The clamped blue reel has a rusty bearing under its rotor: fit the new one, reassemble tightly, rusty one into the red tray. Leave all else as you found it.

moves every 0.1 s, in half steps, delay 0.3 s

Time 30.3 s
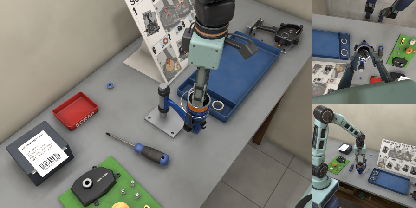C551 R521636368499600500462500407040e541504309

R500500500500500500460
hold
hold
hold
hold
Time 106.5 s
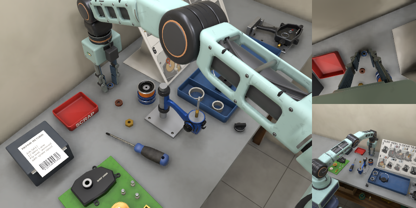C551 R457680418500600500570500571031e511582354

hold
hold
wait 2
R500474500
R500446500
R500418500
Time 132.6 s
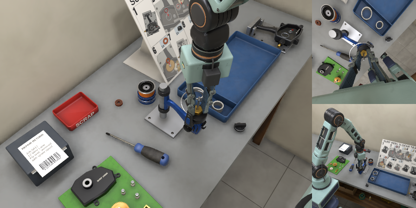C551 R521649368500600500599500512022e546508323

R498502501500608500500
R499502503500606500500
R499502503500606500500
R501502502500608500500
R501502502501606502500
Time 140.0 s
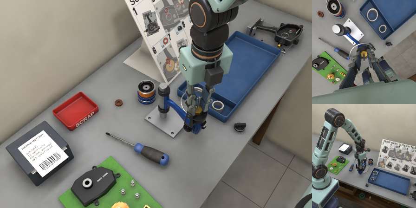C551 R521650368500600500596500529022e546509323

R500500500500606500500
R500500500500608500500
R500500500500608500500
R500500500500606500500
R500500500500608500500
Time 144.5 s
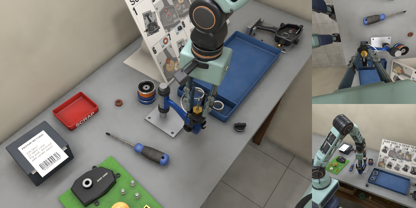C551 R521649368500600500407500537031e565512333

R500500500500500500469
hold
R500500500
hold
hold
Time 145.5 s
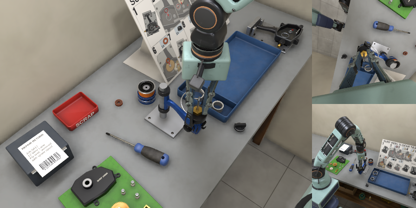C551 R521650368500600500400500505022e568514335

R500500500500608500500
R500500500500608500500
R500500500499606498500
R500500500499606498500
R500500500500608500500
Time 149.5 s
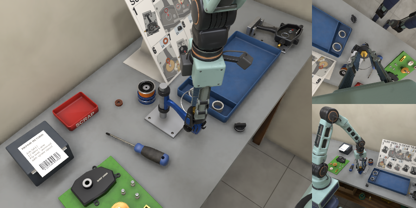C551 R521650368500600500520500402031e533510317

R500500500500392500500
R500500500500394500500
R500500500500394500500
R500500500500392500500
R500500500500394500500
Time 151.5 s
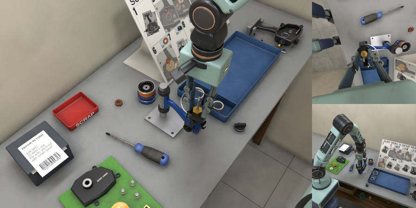C551 R521650368500600500411500546031e563512333

hold
R500500500500500500469
hold
hold
hold
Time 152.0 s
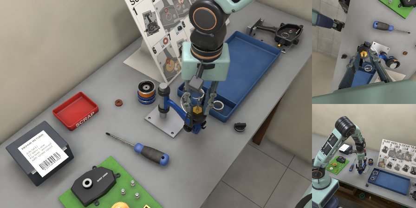C551 R521650368501600500400501505031e568514335

hold
hold
R500500500500504500500
R500500500500534500500
R500500500500574500500
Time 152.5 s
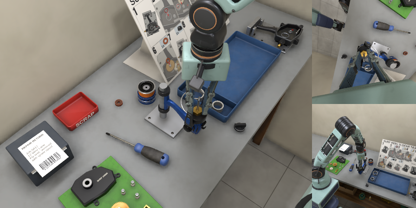C551 R521650368501600500400501505022e568514335

R500500500500594500500
R500500500500600500500
R500500500500600500500
R500500500500600500500
R500500500500600500500
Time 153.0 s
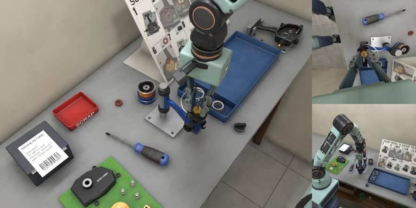C551 R521650368500600500418500557022e564512333

R500500500500600500500
R500500500500602500500
R500500500500600500500
R502500499500600500500
R502500499500600500500e482498488
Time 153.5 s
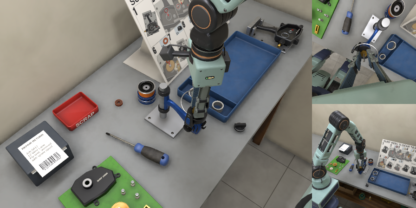C551 R521650368500600500498500600022e556510329

R502500499500602500500
R502500499500600500500
R502500499500600500500
R502500499500600500500
R502500499500602500500
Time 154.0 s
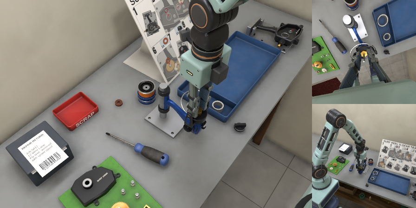C551 R521650368500600500580500560022e549509325

R502500499500600500500
R500500500500600500500
R500500500500598500500
R500500500500576500500
R500500500500550500500
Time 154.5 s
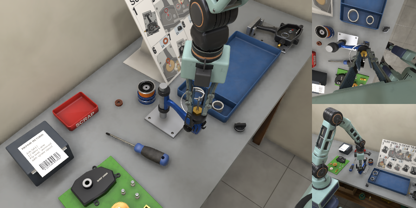C551 R521650368500600500596500471022e542509322

R500500500500536500500
R501500502500534500500
R501500502500534500500
R501500502500532500500
R500500500500522500500
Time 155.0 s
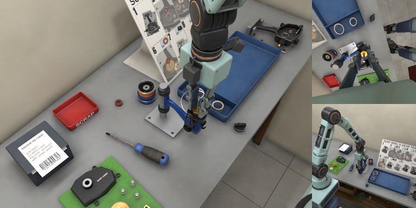C551 R521650368500600500565500424022e538509319

R500500500
hold
hold
R500500500500506500510
R500500500500506500508
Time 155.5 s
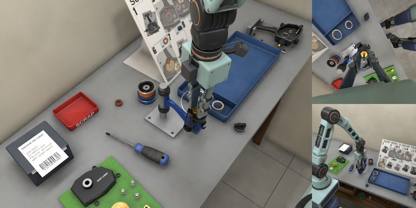C551 R521650368500600500552500415023e536509319

hold
hold
R500490500500498500500
R500466500500490500500
R500444500500484500500
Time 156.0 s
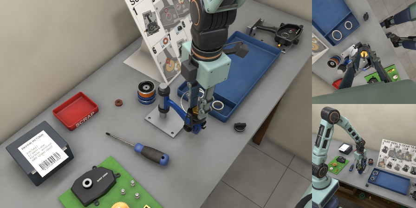C551 R521650368500600500550500413031e536509319

R500430500500480500500
R493432507500476500540
R477446523500472500540
R458468544498470501540
R443490562497470499500
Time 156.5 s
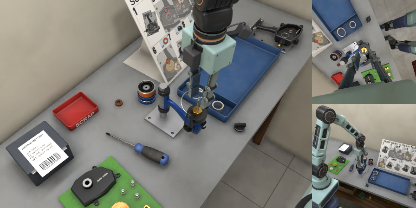C551 R521637368500600500561500421031e541505312

R434506570499470498500
R430512575500470500500e465540561
R432512574501470502500
R434510573501470502500
R434516570501468502500
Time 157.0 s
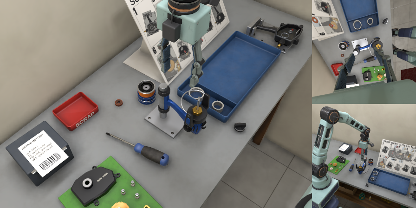C551 R508632383501600499580499441072e537508318

R438528565503468501500
R450548554503466501500
R466570536501466502500
R482588520501468502500
R494598509501468502500
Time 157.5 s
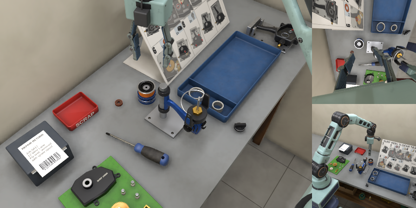C551 R491637402501600499594499467072e528523334

R498592501501472502500
R502572499501478502500
R502546499501486502500
R502524499503492501500
R500510500
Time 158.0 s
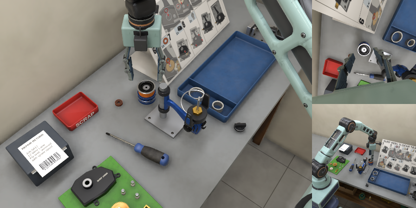C551 R487661406501600499600499494072e523538345

hold
R500500500
hold
hold
R501510502
R501518502
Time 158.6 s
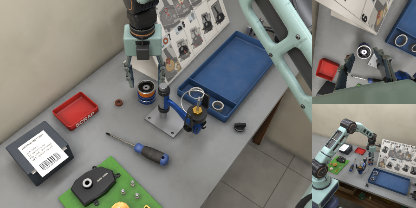C551 R487665406500600500600500500072e522541347

R501522502498500501500
R500518500
R500512500
R500504500
hold
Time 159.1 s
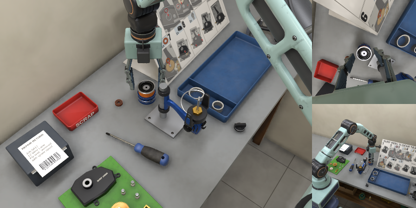C551 R487669406500600500600500500072e522542348

R500500500500500500460
R500500500500500500460
R500500500500500500460
R500500500500500500460
R500500500500500500490
R500500500500500500490
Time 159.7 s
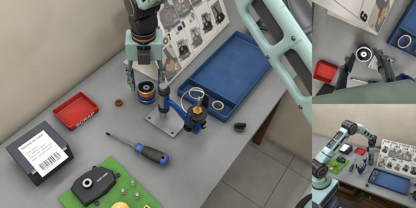C551 R487670406500600500600500500064e522543349

R500500500500500500490
hold
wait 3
R500476500500496500500
R500448500500490500500
R500420500500486500500
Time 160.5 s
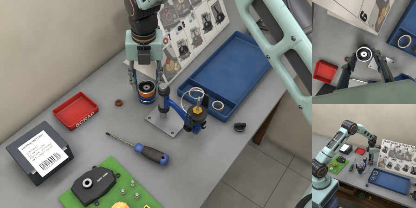C551 R487670406500600499600500500056e522543349

R499408498500482500500
R499404498500482500500
R500402500500482500500
R502404499499480498500
R507406493499480498500
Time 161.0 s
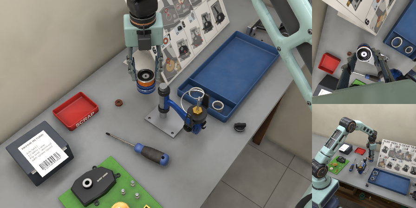C551 R487655406499600500600501510056e525535345

R521416478500478500500
R538430459500478500500
R553454444500478500500
R561474433499480498500
R565486428499482498500
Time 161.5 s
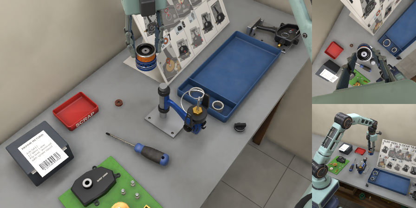C551 R489630404500600500596500528056e532522336

R565490428499482498500
R567492429497480499500
R566492430497480499500
R563492429499482498500
R556496437499484498500
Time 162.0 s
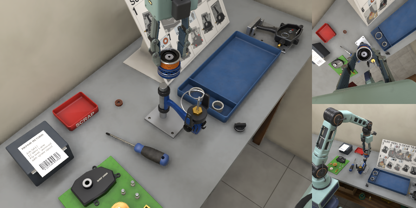C551 R505622386500600501589500546056e544508321

R541508457499488498500
R521520481
R505520494
R501512497
hold
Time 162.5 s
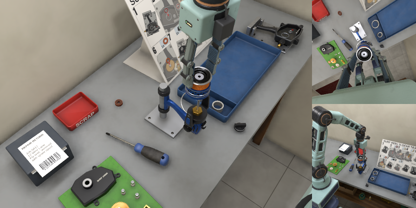C551 R520622369499600501580500560056e554500306

hold
hold
R501512502
R501528502
R500538500
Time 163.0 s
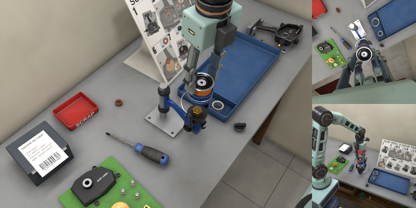C551 R521624368500600500580500560056e554501307

R500538500
R502544499500500500500
R500548500
R500540500
R500526500
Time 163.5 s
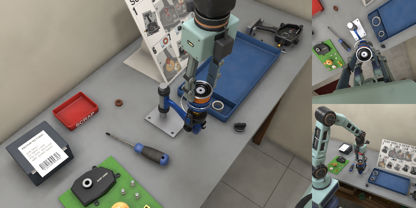C551 R521633368500600500580500560056e552502311

R502512499
R500506500
hold
hold
R500500500
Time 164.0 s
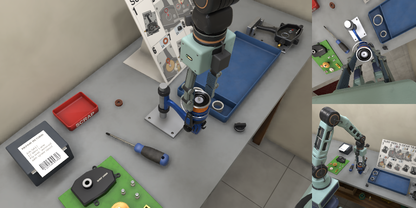C551 R521640368500600500580500560056e549505317

hold
hold
hold
R500500500500500500516
hold
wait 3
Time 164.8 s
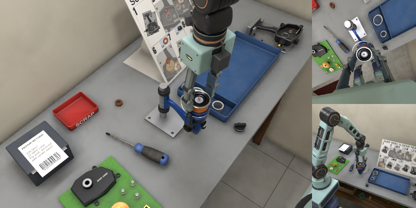C551 R521640368500600500580500560060e549505317

hold
R500490500500498500500
R500468500500494500500
R511452502500492500472
R542458508500488500500
R569474515500484500500
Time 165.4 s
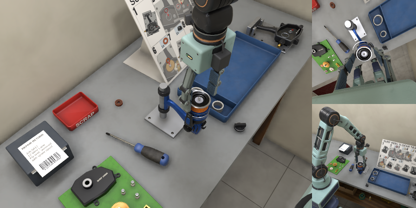C551 R521639368500600500579500561072e549505316

R589492519500484500500
R599506519500484500500
R600516521499484498500
R589532519499484498500
R565562513502482499500
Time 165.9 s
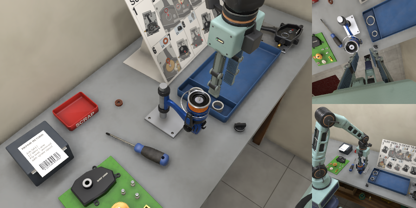C551 R537631371499600500571500570044e556501310

R542586508502482499500
R517596503501482497500
R503600501501484497500
R499602498502484499500
R500592500500486500500
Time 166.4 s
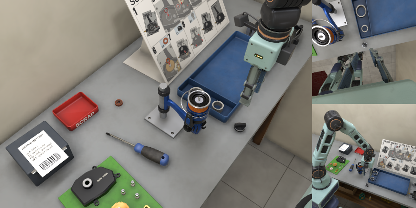C551 R555647375499600500559501581044e561505321

R500570500500490500500
R500546500503494501500
R499524498503496501500
R500510500
hold
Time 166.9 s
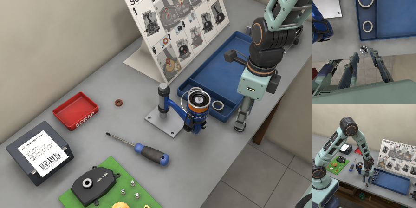C551 R555670375500600499548501588044e560518341

hold
R502514499
R502528499
R500530500
R500522500
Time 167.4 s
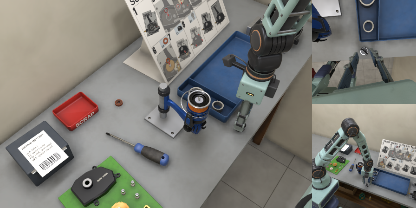C551 R555672375500600500547500588044e560521343

R502512499
R502506499
hold
hold
R500500500499500498460
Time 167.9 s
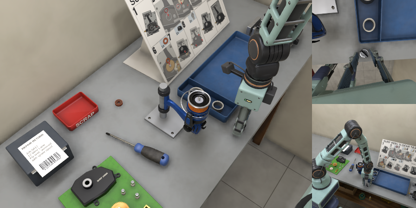C551 R555678374500600500547500588044e559525348

R500500500499500498460
R500500500500500500460
R500500500500500500462
hold
hold
hold
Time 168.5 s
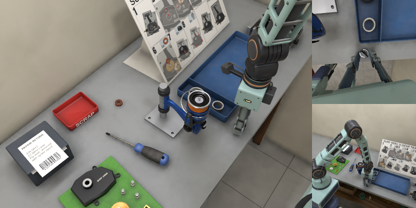C551 R555679374500600500547500588031e559525348

hold
R500476500500488500500
R500452500500474500500
R500436500501468502500
R500432500500466500500
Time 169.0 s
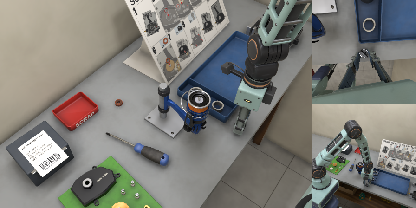C551 R555679374500600499547500588030e559525348

R500432500500464500500
R497434499500464500500
R500432500498464501500
R500432500498464501500
R498432501500464500500
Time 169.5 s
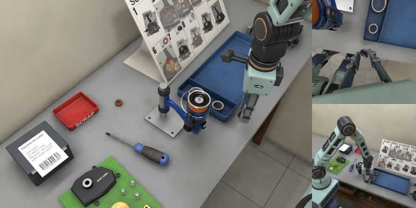C551 R555662374500600500520500598030e564514336

R497434499500464500500
R494436499500464500500
R489442498498466501500
R481452496498466501500
R471462496500464500500
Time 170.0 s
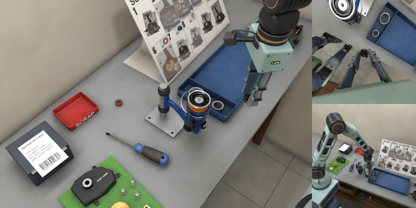C551 R555644374500600501486499599030e568505321

R459470494500464500500
R449478489500464500500
R440488488500466500500
R438494487500466500500
R435496487498466501500
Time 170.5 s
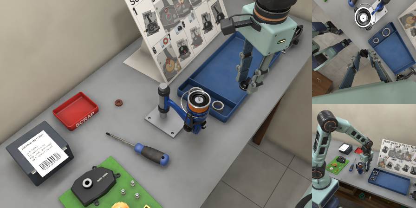C551 R548631373500600500454500589030e567501312

R432496486498464501500
R433498488500464500500
R439504489501466502500
R457514491501476502500
R478522496
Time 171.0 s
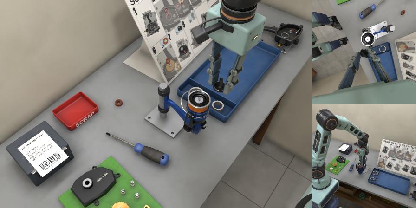C551 R531629370500600500428500569030e564502312

R492518498498498501500
R497508499498498501500
R500502500
hold
hold
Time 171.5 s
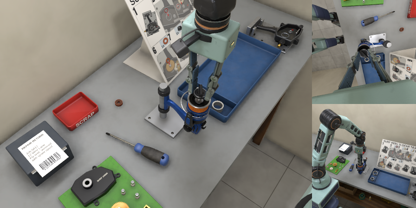C551 R521633368500600500417500555030e561504317

R500500500
hold
R500508500
R501514502
R499516503
R500514500502500499500
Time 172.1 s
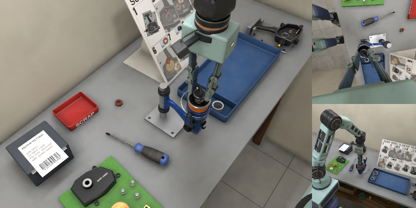C551 R521633368500600500416500555030e561504317

R500510500
hold
hold
R500506500500544500500
R502506499498590501500
